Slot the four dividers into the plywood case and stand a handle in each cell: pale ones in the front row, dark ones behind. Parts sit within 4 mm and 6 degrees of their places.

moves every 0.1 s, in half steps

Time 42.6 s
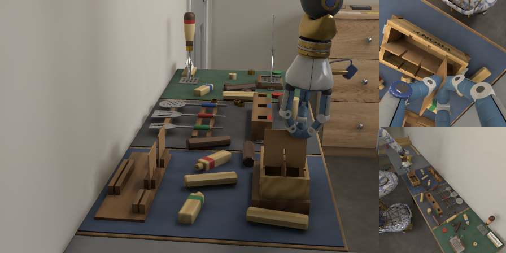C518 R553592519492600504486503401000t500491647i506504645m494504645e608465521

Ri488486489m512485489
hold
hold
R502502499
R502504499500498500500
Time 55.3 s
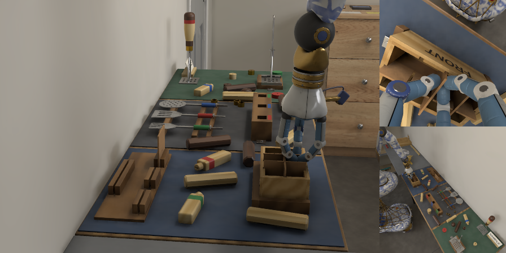C518 R554608528494600505490505401005t500488647i508506645m493506646e592472525

Rt500499499
hold
hold
Ri501500500m497501501
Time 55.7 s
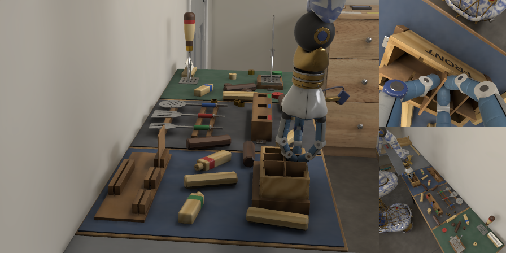C518 R554608528494600505490505401006t500487646i508506645m492506645e592472525

Rt500500501i502501501
Ri503501501m497501501
R500496500t500497501i505502501m495502501
R500474500500504500500t500494500i506503501m493503501
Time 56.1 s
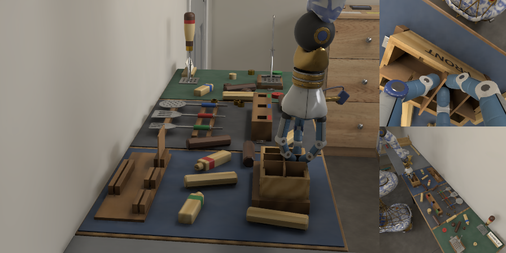C518 R554608528494600505490505401011t500486647i511507646m489507646e593472525

R498450501498510501500t500495500
R482450509498520501500i503502500
R460464519497530499500
R443484525497536499500i501500500
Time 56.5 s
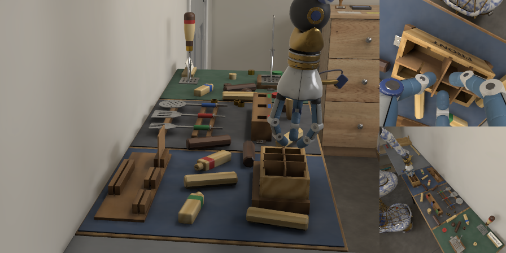C518 R551599530494600505476504403022t500481647i516509646m483509647e599469525

R440494528496538500500
R440498528496538502500
R440500528498538501500
R439500526498536501500
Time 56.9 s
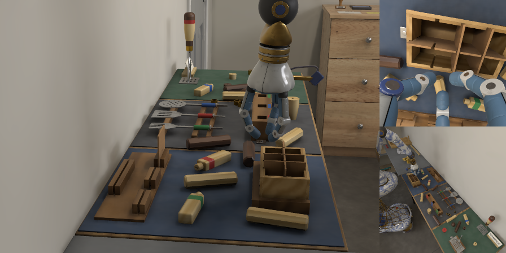C518 R538598536496600504450501413022t500481647i516509647m483510647e592473528

R439498526498536501500
R440498528498536501500
R440500528498536501500
R440500528498536501500
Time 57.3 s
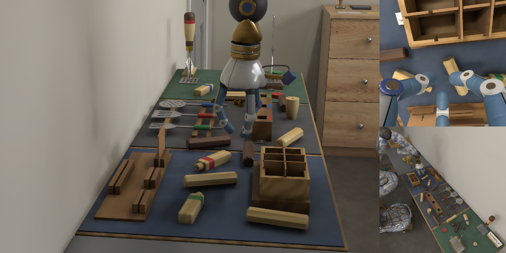C518 R525598542497600503429500429022t500481647i516509647m483510647e584478529

R440500528498538501500
R439498526498538501500
R438498527498538501500
R439500526498536501500e462538500
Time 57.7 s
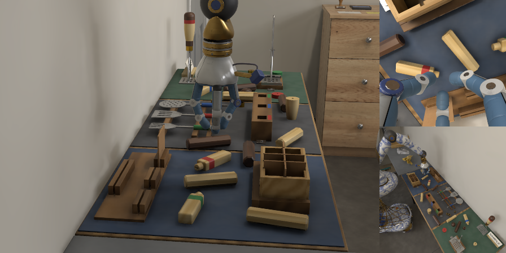C518 R512598548498600502412499452022t500481647i516509647m483510647e576485531

R440500528498536501500e462540500
R440498528498536501500
R440498528498536501500
R440500528500536500500
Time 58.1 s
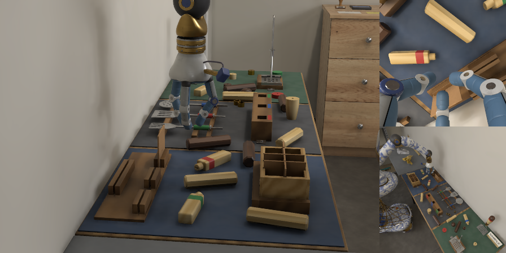C518 R500597554499600501403499477022t500481647i516509647m483510647e568495532

R439500526500538500500
R442500527498536501500
R446502526498534501500
R457514520500528500500
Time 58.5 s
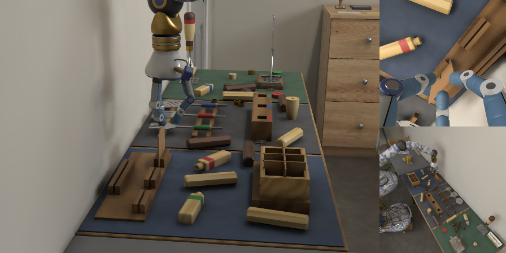C518 R488598560500600500400500503022t500481647i516509647m483510647e560508534

R468524513500518500500
R484518508500508500500
hold
hold
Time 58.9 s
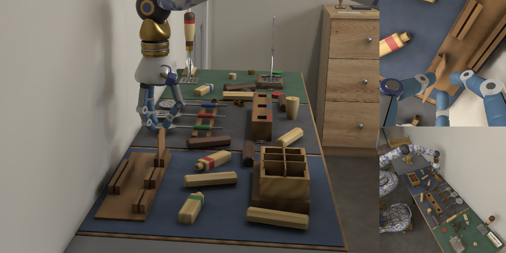C518 R483601562501600500401501512022t500481647i516509647m483510647e557516536

hold
R500516496
R500530496t500503500i498499500m503499500
R500532496t500505500i496498500m505497500
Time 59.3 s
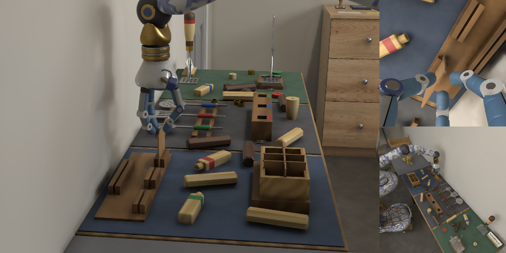C518 R483604561500600500401500512021t500482647i516509647m484509647e556517536

R502526499t500505500
R502516499t500505500i496498500m505497500
Rt500505500i496497500m505497500
Rt500505500i496497500m505497500
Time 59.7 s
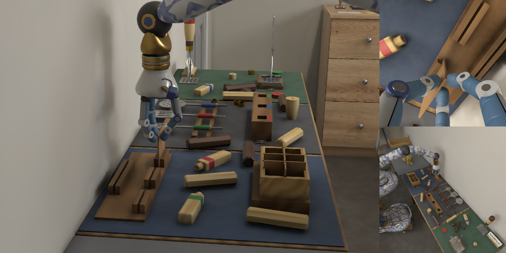C518 R483608561500600500401500512009t500488647i511507647m489506647e556518536

Ri495497500m505497500
Rt500500499i495497499m501499499
Ri494497499
R500494500t500506497i495497497m506496496
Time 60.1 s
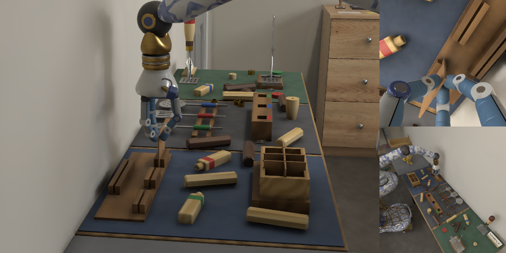C518 R483608561500600500401500512004t500488647i507505647m492505647e556518536

R500466500t500513494i490493493m514491492
R504436500500498500500t500519490i483489487m521487486
R523438493500488500500t500519490i481487486m521486485
R544454486500476500500i482487486
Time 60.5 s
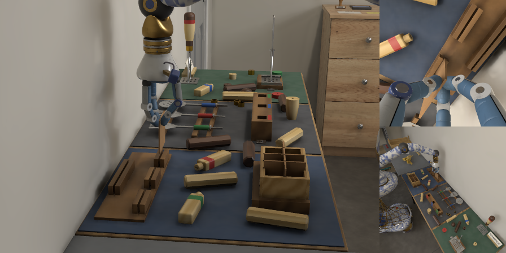C518 R485598560500600500400500508000t500491646i506504646m495504646e559511535

R558472482500468500500
R560482483500464500500
R560488483499462498500
R560488481499462498500
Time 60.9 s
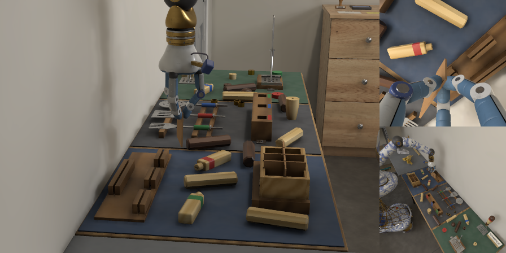C518 R498594556499600500402499483000t500491647i506504646m495504646e567496533

R560488481499462498500
R561488480499462498500
R560490483499462498500m519486486
R559490484500462500500
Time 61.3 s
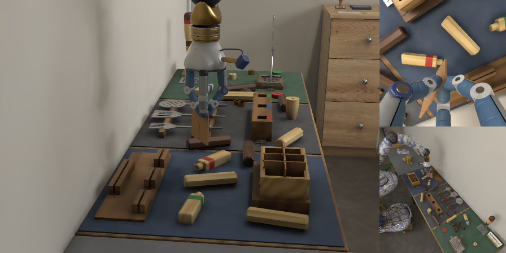C518 R510591552500600500410500456000t500491647i506504646m495504646e576485532

R560488483500462500500
R560488481499464498500
R561488480499462498500
R560488481499462498500i482486485m518485485
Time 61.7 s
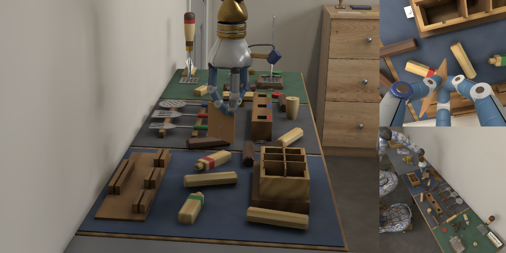C518 R523589548499600500426500433000t500491647i506504646m495504646e586477532

R560488481499462498500
R560488483499462498500
R560488483499462498500
R558490482500464500500
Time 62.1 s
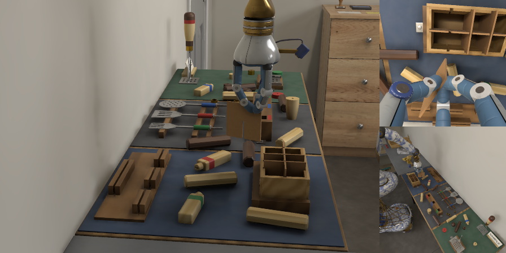C518 R536587544499600500448500415000t500491647i506504646m495504646e596471531

R560490481500462500500
R560488481499462498500
R560488483499462498500
R556492483499464498500
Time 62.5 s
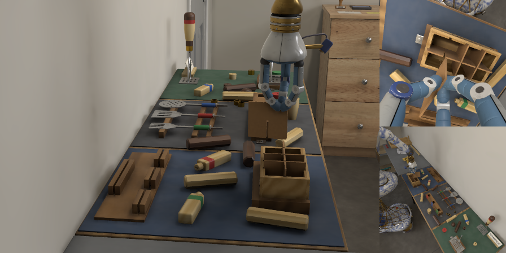C518 R549585540499600500474500404000t500491647i506504646m495504646e607466528

R542506487499474498500t500519489i483486486m517485486
R531518490499482498500
R514514496
R506504499
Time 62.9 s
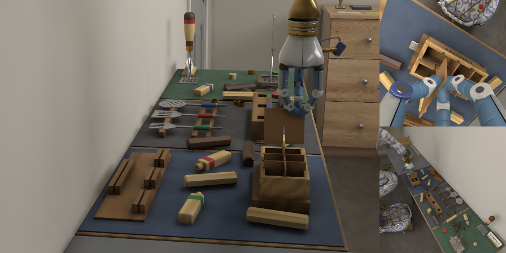C518 R555587538500600500488500401000t500491647i506504646m495504646e610465527

R500500500500500500500
hold
hold
R501506502504500503500
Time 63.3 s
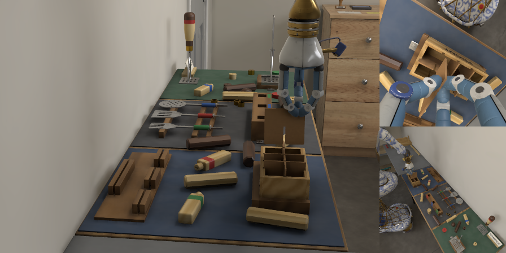C518 R555587538500600500488500401000t500491647i506504646m495504646e610465527

R504512503507500506500
R503516501i484486486m516484486
R500518500
R498520501
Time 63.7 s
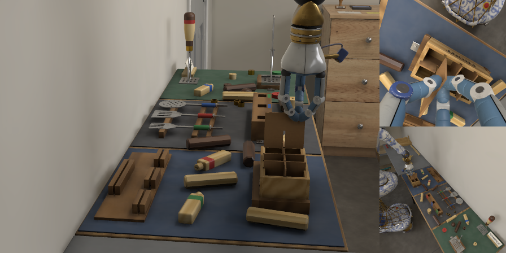C518 R556590538498600503488502401000t500491647i506504646m495504646e609466527

R500516500
R502510499t500518489i481488485m521487484
hold
hold
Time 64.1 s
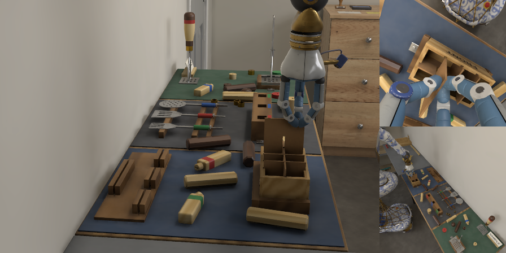C518 R556593538497600503488502401000t500491647i506504646m495504646e607466528

hold
R501500502
R501502502
R501510502
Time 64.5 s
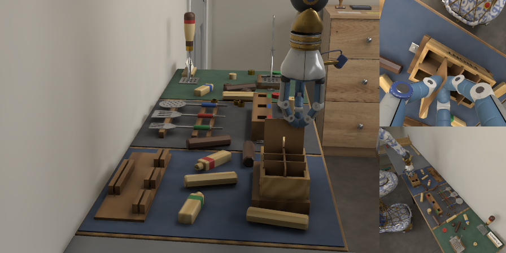C518 R556593538497600503488502401000t500491647i506504646m495504646e607466528

R500516500
R500522500
R500524500
R500528500
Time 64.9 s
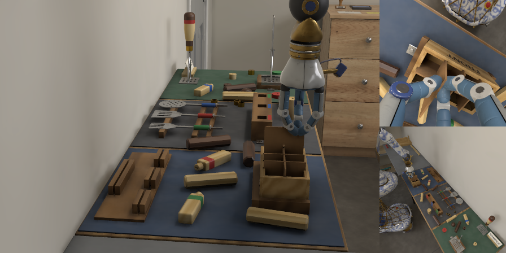C518 R556598538498600503488502401000t500491647i506504646m495504646e603468529

R500528500
R500538500
R500542500
R500536500
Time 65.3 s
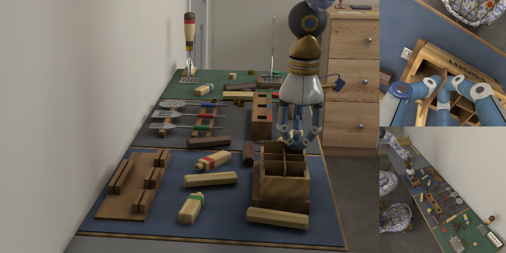C518 R556606538498600503488502401000t500491647i506504646m495504646e596471531

R501524502t500513493i485491490m516489489
Rt500505498i495497497m506496497
Rt500499500i501500500m499500500
Rt500499500i501500500m499500500
Rt500498499i501500499m499500499
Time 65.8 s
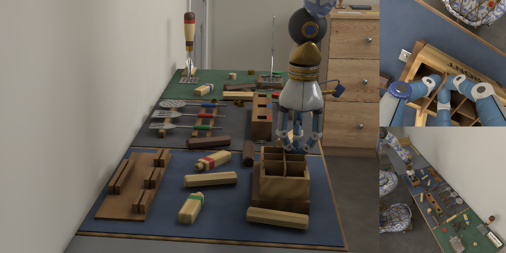C518 R556608539498600503488502401003t500489647i507506647m494506647e593473532

Rt500498499i502500499m498501499
Rt500497499i503501499m497501499
Rt500498500m497501500
Rt500499500
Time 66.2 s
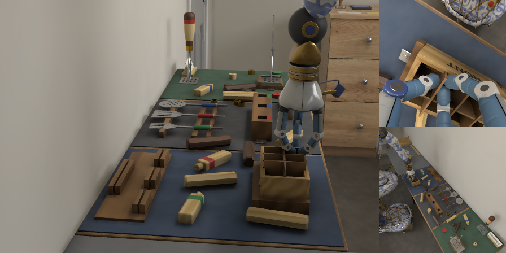C518 R556608539498600503488502401009t500486646i510506646m491507646e593473532

Rm498501500
Ri501500501m498500500
Ri501500501
Ri501500501
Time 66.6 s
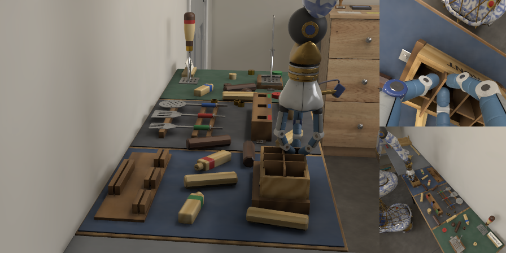C518 R556608539498600503488502401011t500486646i511507646m489507646e593473532

R500494500t500497500i504502500m496502500
R500468504500502500500t500491500i508504500m489505500
R503444516500506500500t500488500i512506500m487507500
R512456554500512500500i509505500m491505500
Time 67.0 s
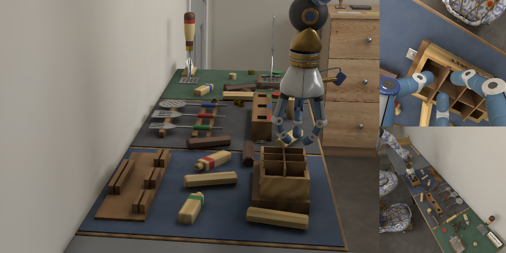C518 R556601541497600503485503401031t500476646i520511646m479512646e599470531

R518486591497518499500t500495500
R519510611497520499500
R522518613499520498500
R523518611500518500500e490518549
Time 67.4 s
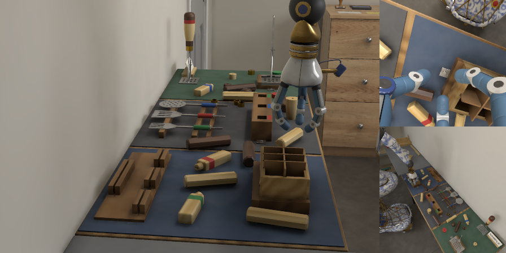C518 R561602564498600501471501404038t500473646i523513646m477513646e601471541

R523518611500520500500e492520553
R521518610500520500500
R521518611500520500500
R523518611501518497500
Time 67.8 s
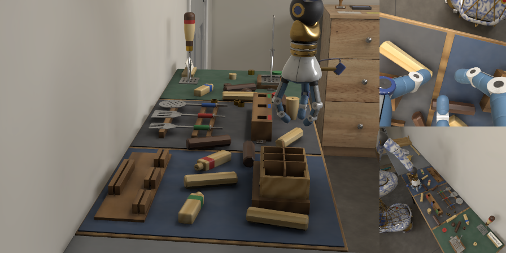C518 R566606588499600500458500409038t500473646i523513646m477513646e600476553

R523518611501518497500
R520516608500520500500
R519518602500518500500
R516526581502514499500
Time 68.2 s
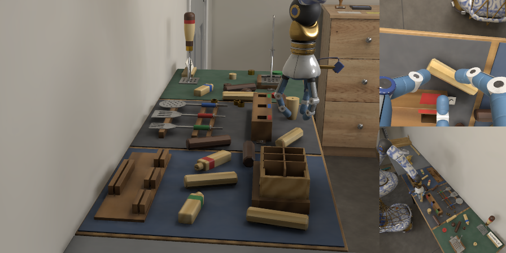C518 R571610610500600499446500416038t500473646i523513646m477513646e601484567

R510532550502510499500
R504522522
hold
hold
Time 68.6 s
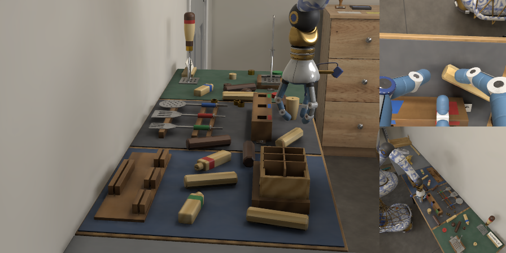C518 R571614615500600500443500418038t500473646i523513646m477513646e600489572

hold
R500500500
R500502500
R503514496
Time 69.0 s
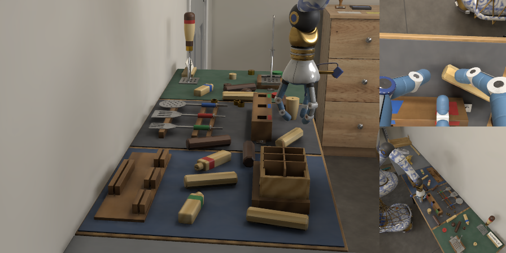C518 R571614615500600500443500418038t500473646i523513646m477513646e600489571

R505526496
R503536496
R501536497t500502500i498499500m501499500
R500530500t500504500i496498500m503498500
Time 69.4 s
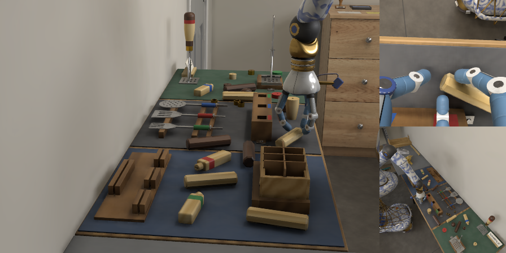C518 R572622614500600500443500418036t500474646i523513646m477513646e598493574

R500520500
R500510500t500501500i499500500m500500501
Ri498499499m501500500
hold
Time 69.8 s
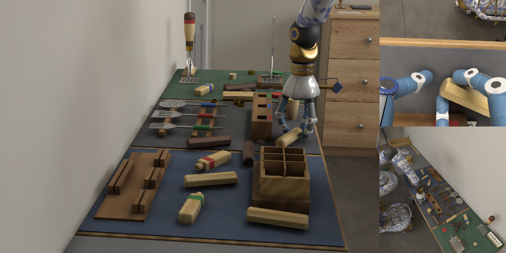C518 R572624614500600500443500418033t500476646i521512646m478512647e597494575

Rt500502499i497499499m503499499
hold
hold
R499472498499498503500
R497442495
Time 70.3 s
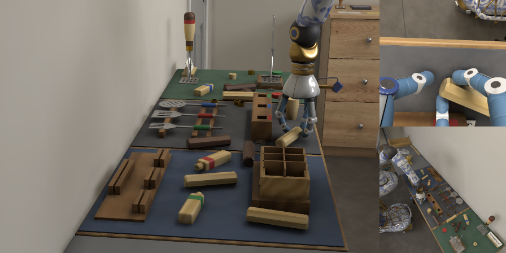C518 R572622614500600500444500417031t500478645i520511646m478512646e598493575

R496422491496500502500
R493416490495500503500e522454461
R490414489495500503500e523456460
R491418485495500503500e525462464
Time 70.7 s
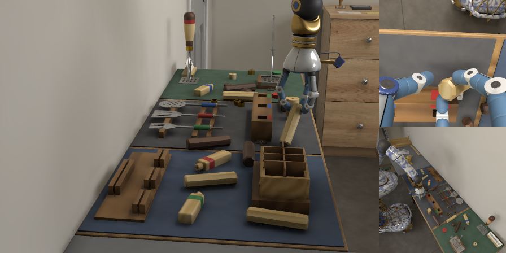C518 R570605612498600498444497417031t500478645i520511646m478512646e603483567

R491430485495500503500e521470470
R492446488495500503500
R495472494
R497490499
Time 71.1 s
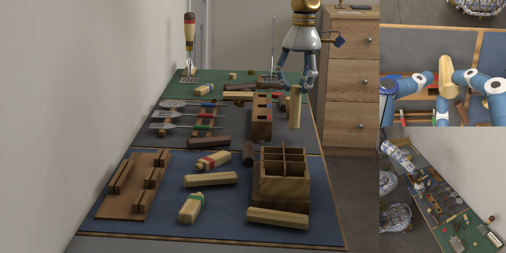C518 R569593609496600495444494417031t500478645i520511646m478512646e607478562

hold
hold
hold
hold
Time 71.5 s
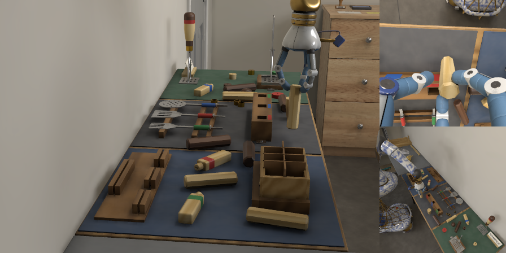C518 R569593609496600495444493417031t500478645i520511646m478512646e607478562

hold
R498472490500494500500t500501500i497499499m503499499
R491446476503490501500i496498499m504498499
R482444447503486501500t500501500
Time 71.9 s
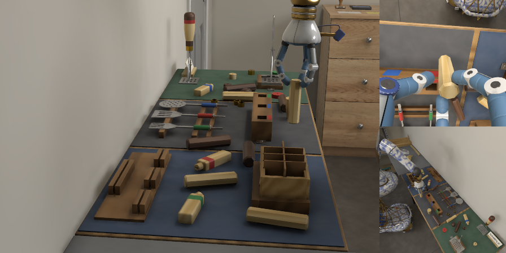C518 R568588607496600495447494415030t500479645i520511646m478511646e609475558

R472458421502484499500t500501500
R466474408502484499500
R466484403502484499500
R468490400502484499500t500498501i500501500m502501500
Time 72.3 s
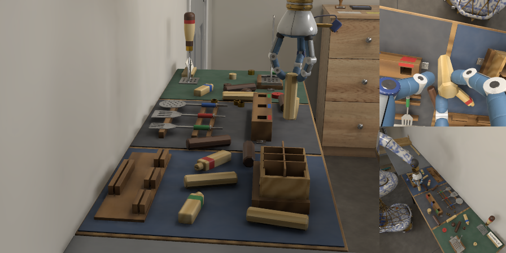C518 R561581589497600497457496410029t500480645i520510646m478511646e610469546

R471492401502484499500
R472490398502484499500i499502501m503501500
R477490398502484499500
R480490397501484497500i498501500m503500500
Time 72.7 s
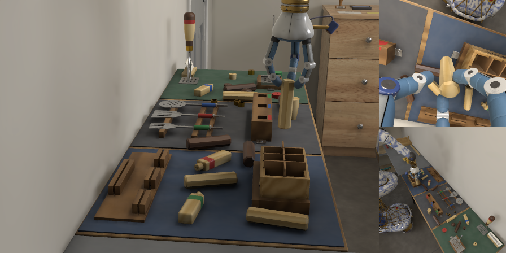C518 R555579567498600499468499405032t500478646i521512647m479512647e612466536

R483492398501484497500m503499499
R485492399502484499500i497500499m504499499
R491490396502482499500
R493490395500484500500i497499499
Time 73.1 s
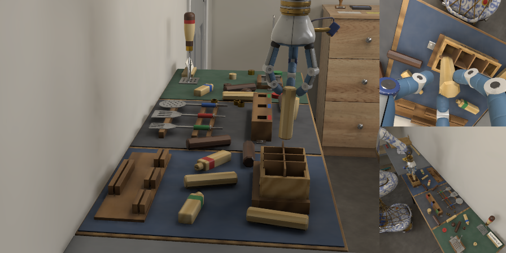C518 R552578546499600501480501402031t500478646i521512647m480512647e614464528

R495490396499484498500i496499498
R497492400501484497500m504499499
R500494405501484497500
R501506427500488500500i496499499
